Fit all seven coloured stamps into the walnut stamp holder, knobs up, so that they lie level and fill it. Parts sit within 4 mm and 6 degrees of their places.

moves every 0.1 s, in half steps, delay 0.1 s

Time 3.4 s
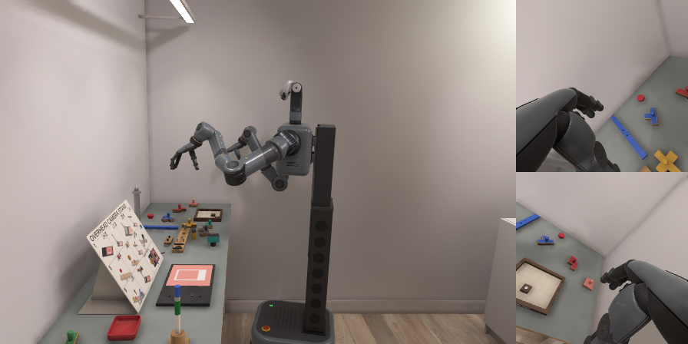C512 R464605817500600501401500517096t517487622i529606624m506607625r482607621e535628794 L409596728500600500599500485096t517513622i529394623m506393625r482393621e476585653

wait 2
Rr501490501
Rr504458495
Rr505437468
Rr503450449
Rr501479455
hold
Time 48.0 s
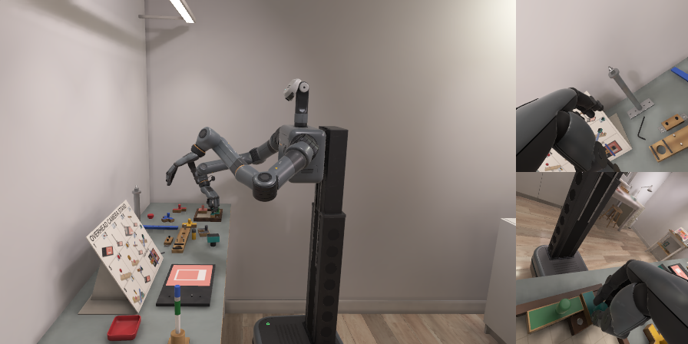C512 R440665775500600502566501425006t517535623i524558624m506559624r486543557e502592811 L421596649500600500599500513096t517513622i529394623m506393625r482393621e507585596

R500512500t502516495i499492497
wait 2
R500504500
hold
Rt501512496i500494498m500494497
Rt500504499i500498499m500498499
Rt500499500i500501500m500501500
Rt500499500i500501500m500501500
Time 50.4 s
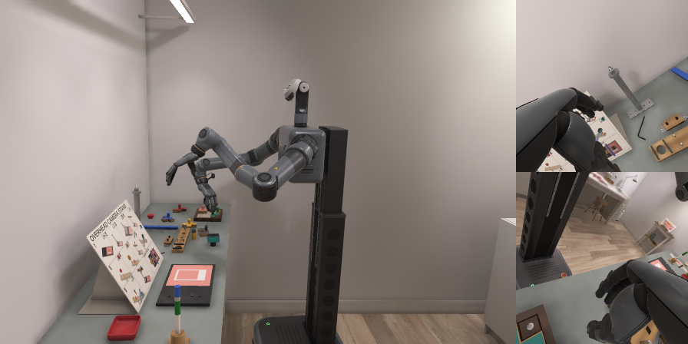C512 R439655745500600501556500417036t517521623i526573625m506573625r487540567e497594806 L421596649500600500599500513096t517513622i529394623m506393625r482393621e507585596

R498498399498512501500
R499502408498512501500
R499504427498510501500
R499508444500506500500
R499510466500504500500
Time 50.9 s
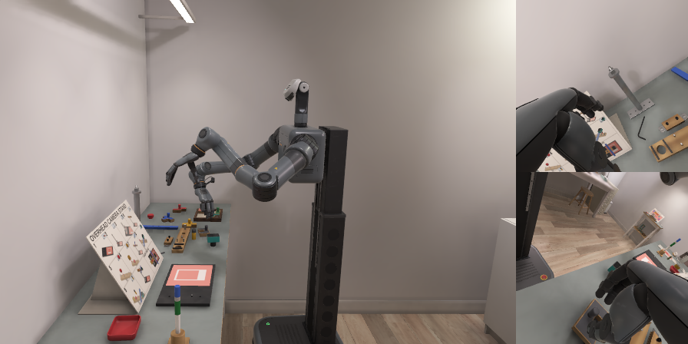C512 R438655720500600500547500412036t517521623i526573625m506573625r487540567e491600795 L421596648500600500599500513096t517513622i529394623m506393625r482393621e507585596

R500512483
R501508493
hold
hold
hold
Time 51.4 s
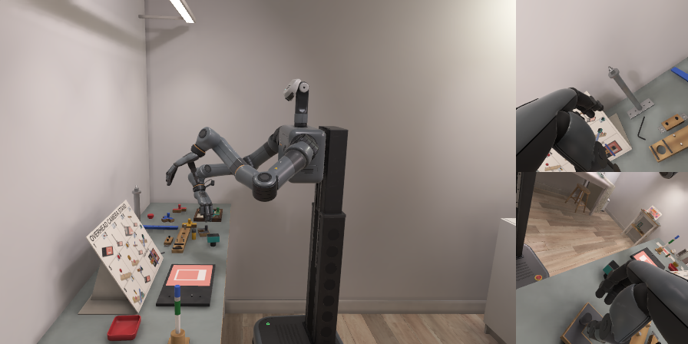C512 R438657715501600500545500411036t517521623i526573625m506573625r487540567e490602792 L421596649500600500599500513096t517513622i529394623m506393625r482393621e507585596

R499512503t500502501i500496500m500497500
R498528505500502500500t500508501i499490500m500491500
R500540504t500512500i499486500m500488500
R499544503t500513500i499493500m500488500
R500538500t500505499i499494499m500494499
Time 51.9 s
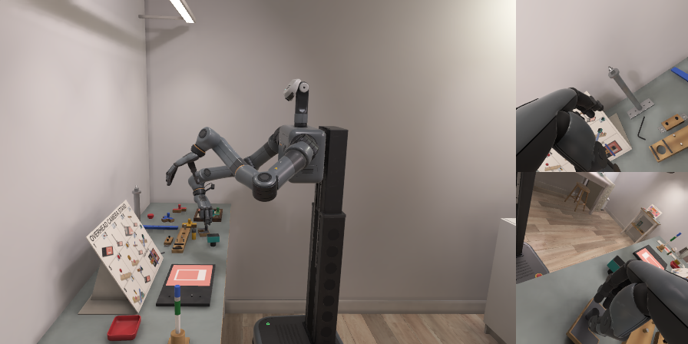C512 R438663715501600500544500410016t517530624i525562625m506563625r487540567e491603791 L421596649500600500599500513096t517513622i529394623m506393625r482393621e507585596

R500526500t500504500m500496500
R500514500501500502500t501504499i500495499m500498499
R500506500t501509497i500494498m500496498r500500497
Rt501510497
Rt501512496i499493498m500495498r500500497
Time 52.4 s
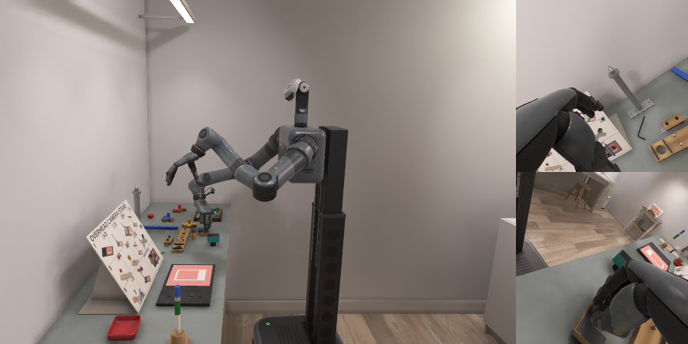C512 R438668715500600500544500410008t517534624i525558625m506558624r487540565e491605789 L421596649500600500599500513096t517513622i529394623m506393625r482393621e507585596

Rt501512496r500500497
Rt502513496r500500497
Ri499493498r500500497
hold
Rt502512496r500501497
Rt501511497
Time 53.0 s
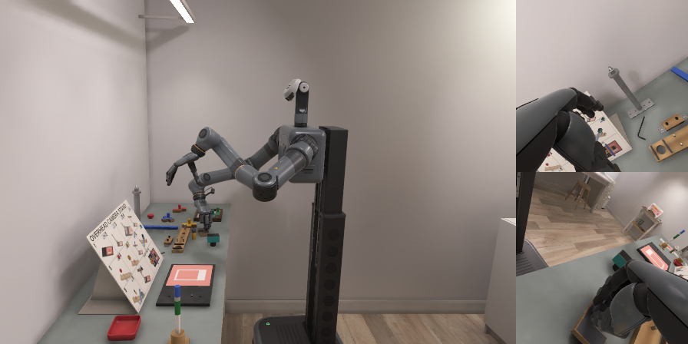C512 R438668715500600500544500410007t516534623i524558625m506558624r487540560e491605789 L421596649500600500599500513096t517513622i529394623m506393625r482393621e507585596

Rt501510497i500494498m500496499r500501498
Rr500501499
R500500500t501509498m500497499r500501499
R500488500i500495499r500501499
R500474500500504500500t501508498r500501499
R500464500498516501500m500498499
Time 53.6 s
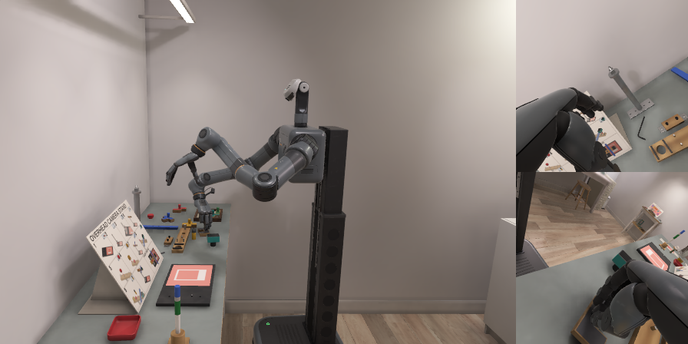C512 R438667715500600501544500410007t516534624i524558625m506558625r487542557e491604789 L421596649500600500599500513096t517513622i529394623m506393625r482393621e507585596

R502462504500526500500t501506498i500496498r500500501
R502458506500532500500t501505499i500497499m500499500r500499502
R501452508500536500500t501504499r500499503
R502452514499538498500t501505498m500498499
R504452520499538498500t501505499
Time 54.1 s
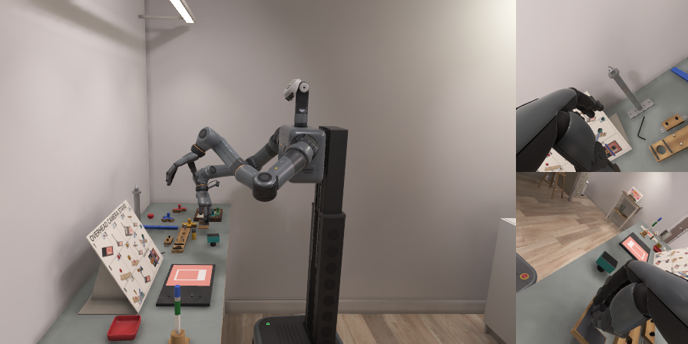C512 R438656716500600500521501402008t516533624i525559625m506558625r487542558e496603797 L421596649500600500599500513096t517513622i529394623m506393625r482393621e507585596

R505454528500538500500m500498499r500500501
R505460539500538500500t501507498i500495498m500498499
R502470549500540500500
R498484553500538500500t501506498i500496499r500500499
R490498556500538500500t501507498
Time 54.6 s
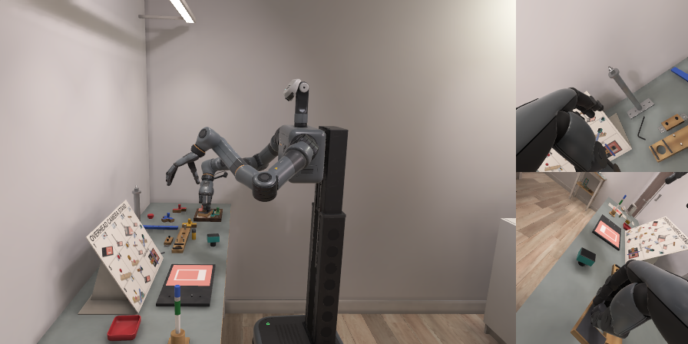C512 R439645725500600500485500401008t517533624i524558625m506558625r487542560e506600808 L421596649500600500599500513096t517513622i529394623m506393625r482393621e507585596

R487508557500538500500t501509498i500494499m500497499r500500498
R483512554500538500500i500494498r500501498
R481514553500538500500t501508498
R480514551500540500500t501507498i500495498
R482512551502540499500t501506499i500496499m500498499
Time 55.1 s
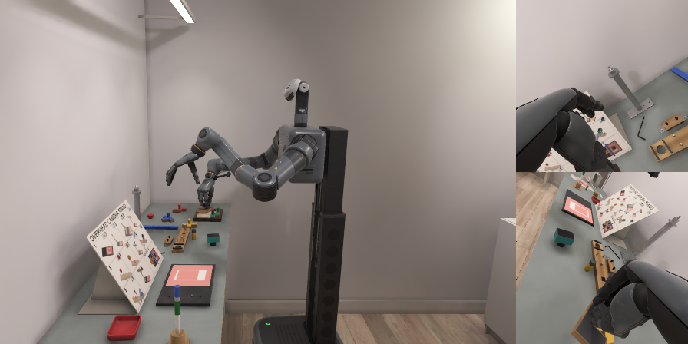C512 R435647740500600499451500413008t516534624i524558625m506558625r486543557e517599814 L421596649500600500599500513096t517513622i529394623m506393625r482393621e507585596

R483512548502538499500t501505499r500499501
R484510545500538500500r500499502
R486510545500538500500t501504499i500497499m500499500r500499502
R486508545503538501500t501503499r500499503
R488508544503538501500
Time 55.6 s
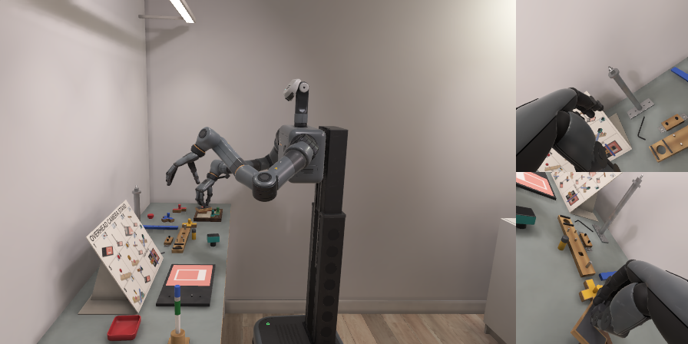C512 R431650753500600499423500436008t517533624i524558625m506558625r487542559e525601815 L421596649500600500599500513096t517513622i529394623m506393625r482393621e507585596

R491508541500538500500t500502499r500499503
R491508536500536500500t500503499
R492508533500534500500t500505499m500499499
R493508526502528499500t501506499
R497508519502522499500r500501499
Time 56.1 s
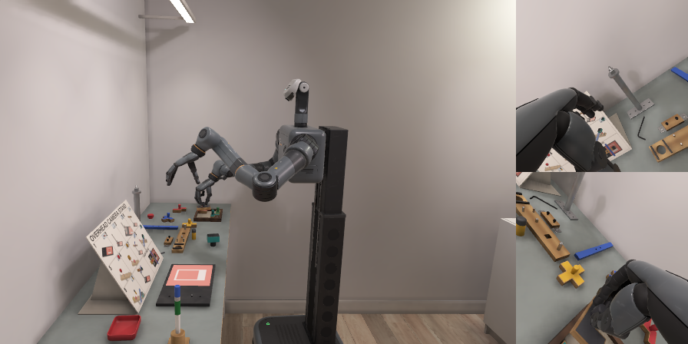C512 R428652764500600499406500467009t516532624i524558625m506558625r487540563e531606812 L421596649500600500599500513096t517513622i529394623m506393625r482393621e507585596

R498504512501514502500
R500504506500508500500
R499502503500504500500
hold
hold
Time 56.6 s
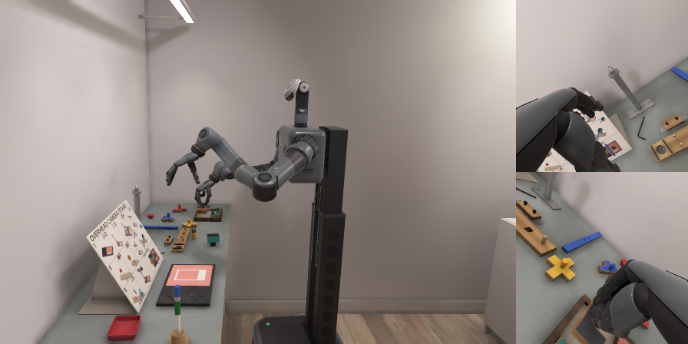C512 R427653767500600500402500479008t517533624i524558625m506558625r487541562e533608810 L421596649500600500599500513096t517513622i529394623m506393625r482393621e507585596

hold
R503520497502498504500
R505540496502498506500
R505540496502498504500
R502530499
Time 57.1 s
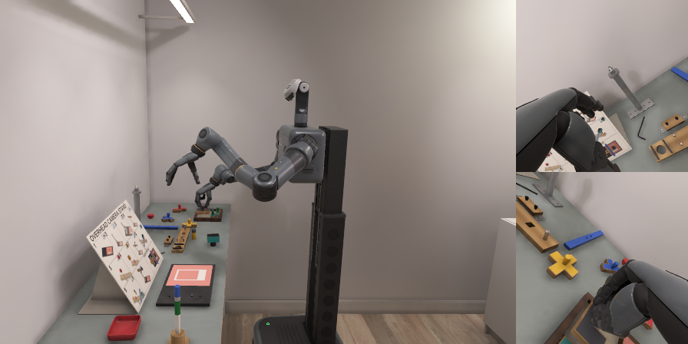C512 R427659766498600501402498478008t517533624i525558625m506558625r487541562e534610809 L421596649500600500599500513096t517513622i529394623m506393625r482393621e507585596

R500522500
R500518500
R502516499
R502516499
R500514500
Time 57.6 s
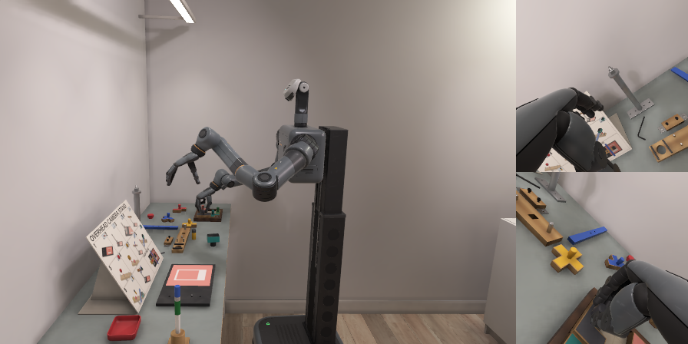C512 R428664766497600501403498477008t517533624i525558625m506558625r487541562e535611807 L421596649500600500599500513096t517513622i529394623m506393625r482393621e507585596

R500510500
R500506500
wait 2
Rt500503499
Rt500501500i500499500m500499500
R500502500t500499500i500501500m500501500
Rt500499500i500502500m500502500
Rt500498500i500502500m500502500
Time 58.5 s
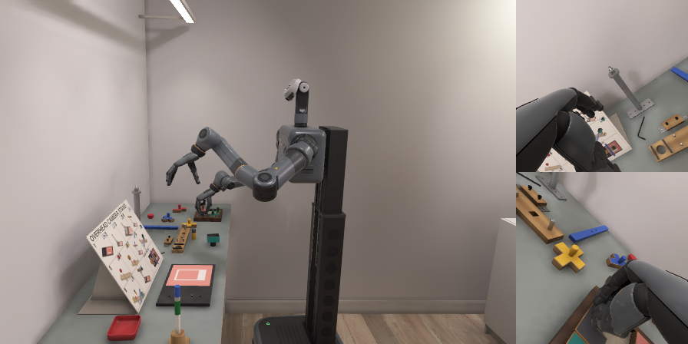C512 R427666766497600501403498477010t516532624i525559625m506559625r487541562e535612806 L421596649500600500599500513096t517513622i529394623m506393625r482393621e507585596

R500498500t500498500i500503500m500503500
R500490500t500495500i501507500m500505500r500500501
R500480500t500491500i501511500m500510500r500499503
R499468503t500491500i501511500m500511500r500499504
R492458507
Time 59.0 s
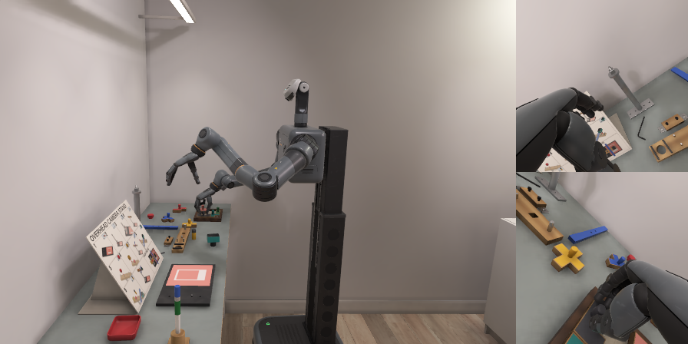C512 R427664766497600501403498478023t516526624i525567625m506566625r487541563e535612807 L421596649500600500599500513096t517513622i529394623m506393625r482393621e507585596

R476460521500502500500m500503500r500500502
R460470535499504498500
R445482550498506496500i500500499
R433488559499506498500
R427490564499506498500
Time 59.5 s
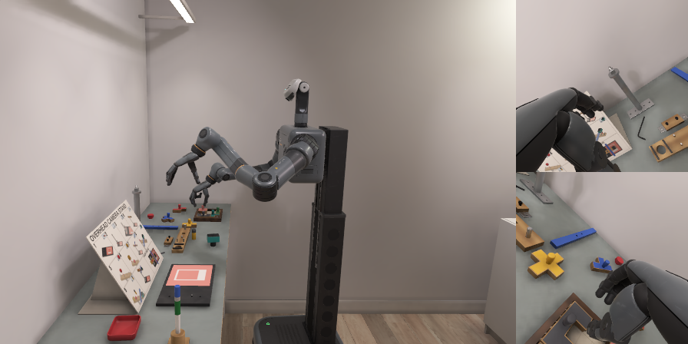C512 R420656774499600500402499480036t516521624i526574625m506573625r487540566e528608810 L421596649500600500599500513096t517513622i529394623m506393625r482393621e507585596

R426492567499506498500
R425494569500506500500
R426498567500506500500
R432502560500506500500
R438504555
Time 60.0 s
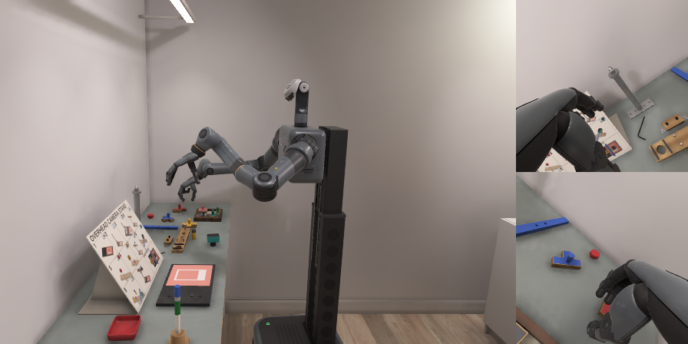C512 R400654792500600499401500486036t516520624i526573624m506573625r487540566e512603809 L421596649500600500599500513096t517513622i529394623m506393625r482393621e507585595

R451506544503504501500
R463506532
R480510519501502502500
R489512511501502502500
hold
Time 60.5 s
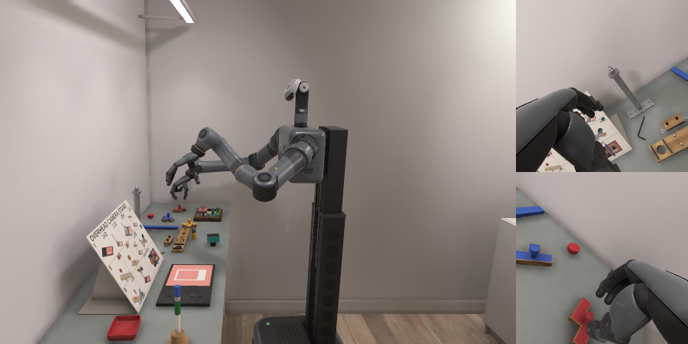C512 R387656803500600500401500489036t516520624i526573624m506573625r487540566e500600804 L421596649500600500599500513096t517513622i529394623m506393625r482393621e507585595

hold
hold
R500510500t501504500i500498501m500497500
R500524500t501510500i499493501m500491500
R502536499t500514500i499488500m500488500
